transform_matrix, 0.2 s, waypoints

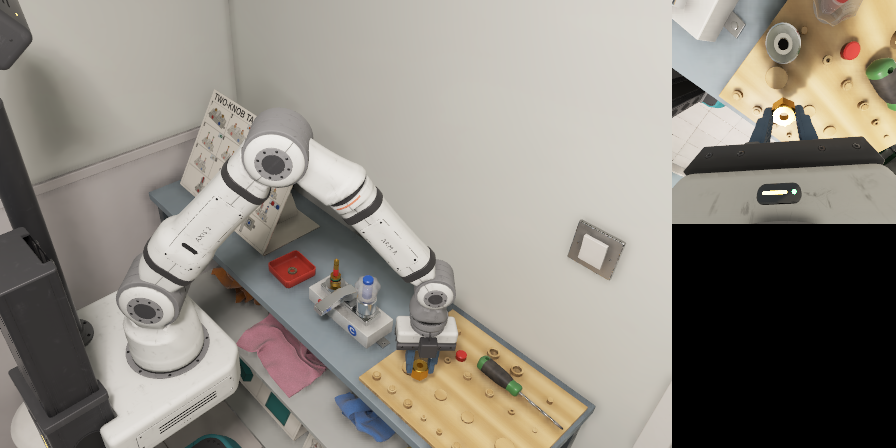R 405 -374 920, -1 0 -100, 74 -67 0, 31. Base. Camera -249 -807 1873, 54 57 -62, 74 -68 2
matrix: 0.674 0.739 -0.005 0.405 0.739 -0.674 0.001 -0.374 -0.003 -0.005 -1.000 0.920; gripper: 0.031
base: 0.000 0.000 0.000

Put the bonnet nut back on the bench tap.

matrix: 0.640 0.768 -0.004 0.410 0.768 -0.640 0.009 -0.342 0.004 -0.009 -1.000 0.958; gripper: 0.000
